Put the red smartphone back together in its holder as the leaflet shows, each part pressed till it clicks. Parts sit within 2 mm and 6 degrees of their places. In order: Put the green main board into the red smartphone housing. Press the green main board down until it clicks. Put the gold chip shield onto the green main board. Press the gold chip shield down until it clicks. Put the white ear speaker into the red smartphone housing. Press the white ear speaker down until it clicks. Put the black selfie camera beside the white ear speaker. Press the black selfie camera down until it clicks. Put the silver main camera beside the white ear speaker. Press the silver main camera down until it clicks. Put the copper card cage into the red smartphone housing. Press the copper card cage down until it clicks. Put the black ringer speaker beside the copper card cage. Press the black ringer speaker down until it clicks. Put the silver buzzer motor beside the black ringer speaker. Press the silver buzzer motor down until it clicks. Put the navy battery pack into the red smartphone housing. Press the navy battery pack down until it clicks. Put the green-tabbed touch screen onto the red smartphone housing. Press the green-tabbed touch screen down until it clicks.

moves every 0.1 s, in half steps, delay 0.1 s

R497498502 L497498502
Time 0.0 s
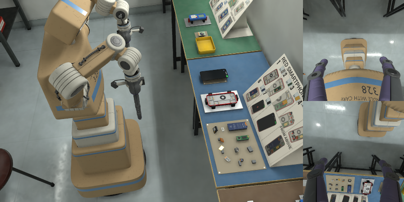C550 R470731441500600500488500599126t500426646i500574647e422663411 L457734522500600500512500401126t500575646i500426647e426664570

hold
hold
R498496501
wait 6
Lt500492503i500504502
Lt500463510i500519507
Lt500431507i500542510
Lt500410489i500553507
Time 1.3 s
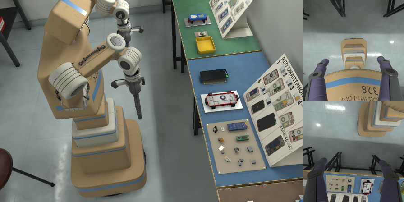C550 R470731441500600500488500599126t500426646i500574647e422663411 L457734522500600500512500401113t500562651i500431649e426664570

Lt500425476i500548502
Lt500458479i500529499
Li500510499
Lt500490493i500514498
Lt500494494i500528488
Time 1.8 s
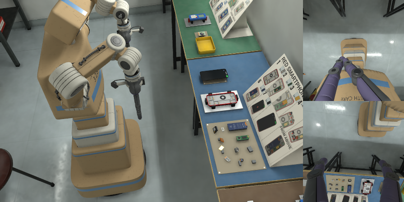C550 R470731441500600500488500599126t500426646i500574647e422663411 L457734522500600500512500401000t500479644i500469658e426664570

Lt500510500i500523473
Lt500519501i500518458
Lt500520502i500512459
Lt500514503i500515467
Lt500506500i500499488
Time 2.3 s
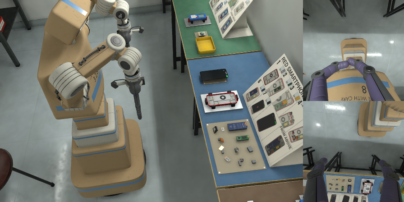C550 R470731441500600500488500599126t500426646i500574647e422663411 L457734522500600500512500401000t500497645i500487622e426664570

Lt500502500
Rt500501500i500499500 Li500499498
Rt500512500i500488500 L499498506497500500500
R497498502 L504500512494500499500t500499501
Rt500510499i500490499 L513512528489500498500i500501499
